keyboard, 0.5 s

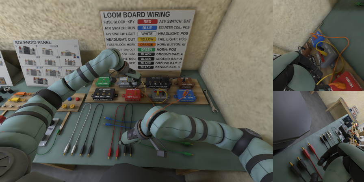R -34 475 142, 1 99 10, -100 2 -9, 10, tips 14 23 91, 14 56 92, 5 37 62. L -16 422 423, -1 99 11, -99 0 -10, 12, tips 13 -22 104, 13 -56 106, 6 -37 59. Base. Head 14 43. Camera 545, -2 74 67, 100 2 0

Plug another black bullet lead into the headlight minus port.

R> a2 f26 s12 k5 e2 j1 x1 L> r1 middle 0 0 1
